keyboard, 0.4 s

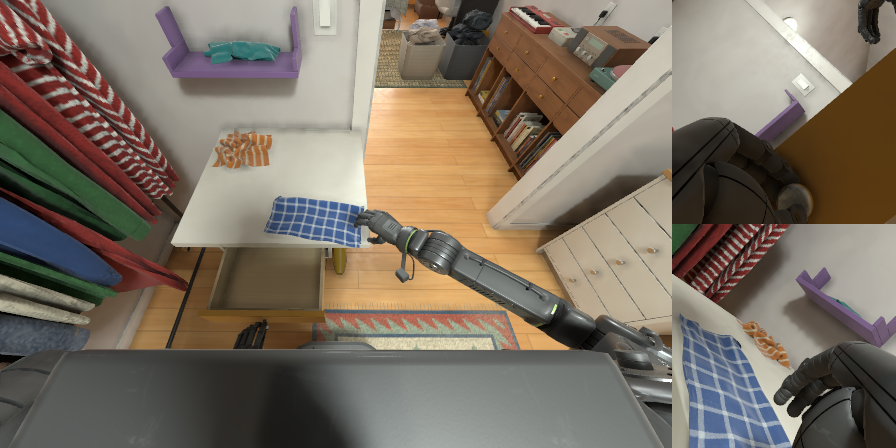R 77 523 309, -39 85 36, -63 -53 57, 41, tips 13 12 105, 18 66 105, 3 66 105, -10 66 102, -23 68 92. L -199 671 84, 10 49 87, -5 87 -49, 12, tips 14 -32 102, 18 -58 106, 3 -56 106, -10 -49 102, -23 -51 92. Base. Head 0 57. Camera 1414, 0 84 54, 100 0 0

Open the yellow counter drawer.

L> s20 x12
